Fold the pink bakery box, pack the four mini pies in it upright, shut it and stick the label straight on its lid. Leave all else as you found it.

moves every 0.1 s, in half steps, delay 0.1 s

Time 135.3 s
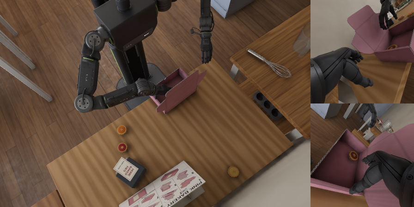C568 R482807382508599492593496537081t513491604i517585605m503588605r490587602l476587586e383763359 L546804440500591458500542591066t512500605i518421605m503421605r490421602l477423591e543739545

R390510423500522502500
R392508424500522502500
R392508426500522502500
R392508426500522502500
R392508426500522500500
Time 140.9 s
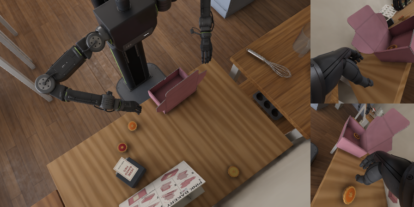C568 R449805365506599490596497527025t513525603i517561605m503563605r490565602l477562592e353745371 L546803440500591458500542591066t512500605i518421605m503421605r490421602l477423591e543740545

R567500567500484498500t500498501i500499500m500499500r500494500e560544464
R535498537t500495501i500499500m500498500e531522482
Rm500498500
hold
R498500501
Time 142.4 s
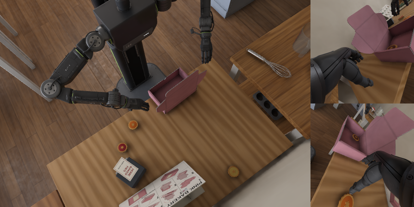C568 R451807364506599491598496520081t513492604i517585606m503587605r490587602l477585588e355747370 L546804440500591458500542591066t512500605i518421605m503421605r490421602l477423591e543739545

R474508463498514500500
R475510466500514500500
R475514466500516500500
R477518468500516502500
R478524470500516500500
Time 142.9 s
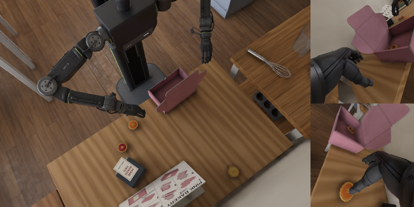C568 R446809356505599490600496509081t513491604i517586605m503587605r490587602l477584588e352745372 L546804440500591458500542591066t512500605i518421605m503421605r490421602l477423591e543740545

R479528475500516500500
R483532478500514500500
R484536482498514501500
R485538484
R487540487
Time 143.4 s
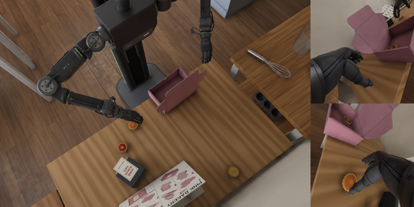C568 R442817351503599489600497498081t513491604i517586605m503587605r490587602l477584588e352746372 L546804440500591458500542591066t512500605i518421605m503421605r490421602l477423591e543740545

R487540487
R488538489
hold
R497510497500500500500
hold
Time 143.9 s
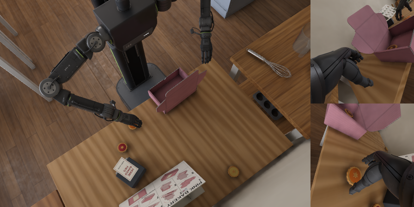C568 R441823349503599489600497498081t513491604i517586605m503587605r490587602l477584588e352748372 L546804440500591458500542591066t512500605i518421605m503421605r490421602l477423591e543739545

hold
hold
R496518501t500506501i500498500m500496500r500496500l500496502
R496536501t500512501i500493500m500490500r500491500l500491504
R494550501t500513501i500491500m500488500r500488500l500489503
R496548499t500511500m500488500r500488500l500489502
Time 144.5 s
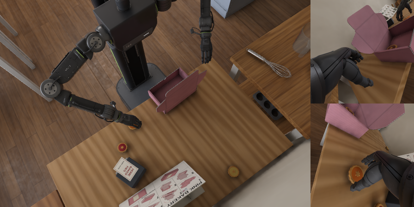C568 R440828349503599489600497498064t513502605i517578606m503578605r490579602l477575591e354750371 L546804440500591458500542591066t512500605i518421605m503421605r490421602l477423591e543740545

R494536499t500509499i500492499m500488500r500488500l500488500
Rt500510499i500491499m500488500r500488500l500489500
R498504501t500498500i500490500m500501500r500488500l500496500
Ri500492500r500495500l500497500
Rt500506500i501500500m500499499r500500499l500503500
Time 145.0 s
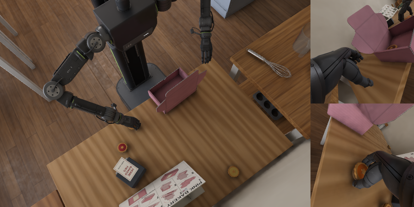C568 R440833349503599489600497498052t513505605i517567606m503571606r489563602l477563592e354752371 L546804440500591458500542591066t512500605i518421605m503421605r490421602l477423591e543739545

Rt500514499i500501500m500495499r500502500
Rt500515499i500501500r500501500
Ri500496500m500496500
Ri500494500m500495500l500499500
Rt500508499
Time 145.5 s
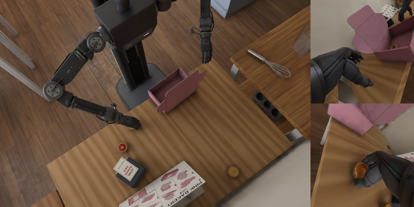C568 R440833349503599489600497498045t513511604i518569606m503569605r489566602l477565592e354752371 L546804440500591458500542591066t512500605i518421605m503421605r490421602l477423591e543740545

Rr500498500
Ri500496499
hold
hold
hold
R500456502500498500500t500509499i500495500m501495499r500498500l500498500
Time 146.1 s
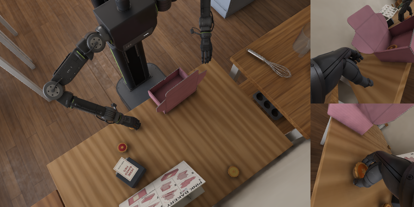C568 R440833348503599489600497498043t513512604i518567605m503568605r489565602l477564592e354752371 L546804440500591458500542591066t512500605i518421605m503421605r490421602l477423591e543739545

R500412502500494500500
R501378504500488500500
R507374512500482500500
R529392535500476498500r500498499
R552418559500474498500
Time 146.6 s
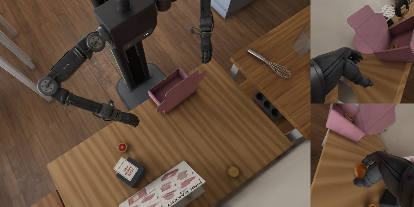C568 R441813349503599489600497505041t513513604i518566605m504567605r489563602l477562592e350744373 L546803440500591458500542591066t512500605i518421605m503421605r490421602l477423591e543739545

R572452580502474500500
R582476591502474500500
R587492596500474500500e565548458
R586498598500474498500e580548457
R588500598500474498500e588554459
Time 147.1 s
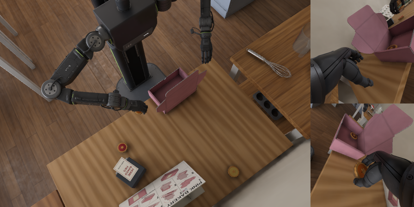C568 R457806366505599490597497524040t513513604i518566605m504566605r489562602l477562592e361751366 L546804440500591458500542591066t512500605i518421605m503421605r490421602l477423591e543740545

R586500598500474500500e597558463
R586500600500474500500e606558467
R586500598500476500500
R586500598500476498500
R586500598500476498500
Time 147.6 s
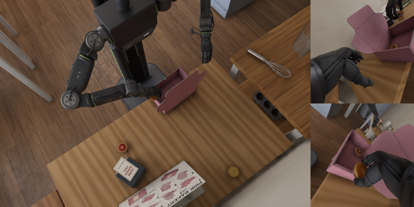C568 R476806387507599492591498542040t513513604i518566605m504566605r489562602l477562592e384763359 L546804440500591458500542591066t512500605i518421605m503421605r490421602l477423591e543740545

R586498598500474498500
R586500598500474498500
R586504598500478498500
R583514593500482498500
R568544577
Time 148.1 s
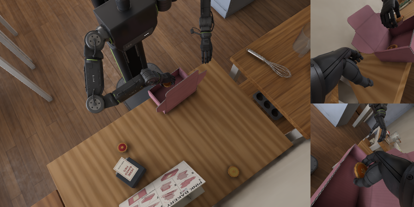C568 R495807407508599493582497557040t513513604i518566605m504566605r489562602l477562592e412772360 L546804440500591458500542591066t512500605i518421605m503421605r490421602l477423591e543739545

R550578559
R527608535
R509618516
R499600504
R496570499
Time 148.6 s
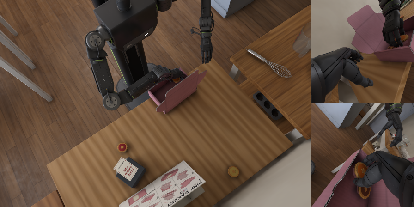C568 R505825417509599494580497560040t513513604i518566605m504566605r489562602l477562592e418783368 L546804440500591458500542591066t512500605i518421605m503421605r490421602l477423591e543740545

R497538497
hold
hold
hold
Ri499496499m499496499r501500500
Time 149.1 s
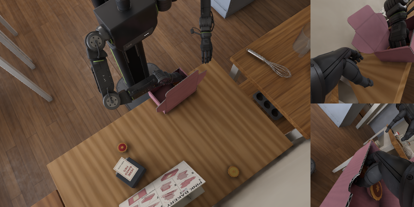C568 R504832417509599494580497560040t513513604i518566605m504566605r489562602l477562592e417785369 L546804440500591458500542591066t512500605i518421605m503421605r490421602l477423591e543740545

hold
hold
hold
R496498499
hold
hold
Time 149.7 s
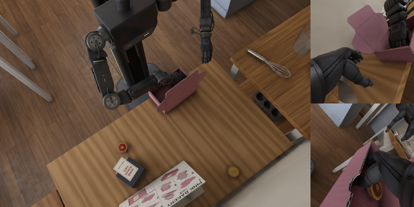C568 R504832416509599494580496560040t513513604i517566605m503565605r490563602l477562592e417785369 L546804440500591458500542591066t512500605i518421605m503421605r490421602l477423591e543740545

hold
Rt500506500i500498500m500498500
Rt500502500i500499500m500499500
Rt500499500i500501500m500501500r500501500l500501500
Rt500499500i500501500m500501500r500502500l500502500
Rt500498500i500502500m500502500r500503500l500503500
